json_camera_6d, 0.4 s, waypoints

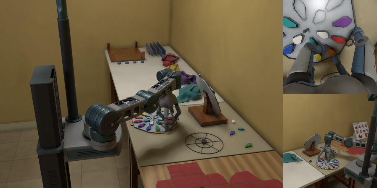R 159 142 1729, 12 92 38, 96 -2 -27, 29, tips 0 -23 156, 97 0 156, 0 24 156, -97 0 156. Base. Camera 884, 0 -91 -42
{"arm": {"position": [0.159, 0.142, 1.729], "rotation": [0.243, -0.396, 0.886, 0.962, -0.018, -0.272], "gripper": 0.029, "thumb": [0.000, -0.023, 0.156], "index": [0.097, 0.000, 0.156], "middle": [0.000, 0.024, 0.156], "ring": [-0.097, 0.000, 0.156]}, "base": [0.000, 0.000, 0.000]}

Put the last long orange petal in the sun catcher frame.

{"arm": {"position": [0.158, 0.147, 1.731], "rotation": [0.235, -0.410, 0.881, 0.972, 0.080, -0.222], "gripper": 0.014, "thumb": [0.000, -0.019, 0.155], "index": [0.097, 0.000, 0.156], "middle": [0.000, 0.018, 0.154], "ring": [-0.097, 0.000, 0.156]}, "base": [0.000, 0.000, 0.000]}
